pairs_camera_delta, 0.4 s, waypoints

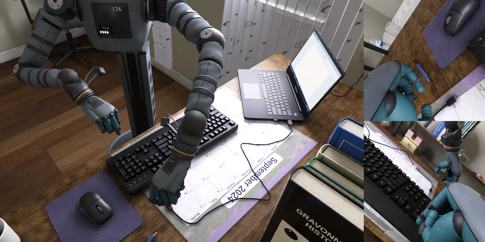R -207 35 881, 28 81 51, 75 15 -65, 0, tips 21 44 80, 17 47 124, 6 43 74, -10 40 66, -22 39 60. L -31 209 730, 15 83 54, 75 -45 49, 11, tips 17 -29 106, 17 -65 108, 6 -43 74, -10 -40 66, -22 -39 60. Camera 725, -1 -72 -70

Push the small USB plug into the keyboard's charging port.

R: thumb thumb_x=+0 thumb_y=+1 thumb_z=+0 index index_x=+0 index_y=+1 index_z=+1 middle middle_x=+0 middle_y=+0 middle_z=+0 ring ring_x=+0 ring_y=+0 ring_z=+0 little little_x=+0 little_y=+0 little_z=+0 | L: position x=+1 y=+29 z=+30 rotation rx=+0.2 ry=-0.6 rz=-1.7 thumb thumb_x=+0 thumb_y=+0 thumb_z=+0 index index_x=+0 index_y=+0 index_z=+0 middle middle_x=+0 middle_y=+0 middle_z=+0 ring ring_x=-1 ring_y=+0 ring_z=+0 little little_x=+0 little_y=+0 little_z=-1
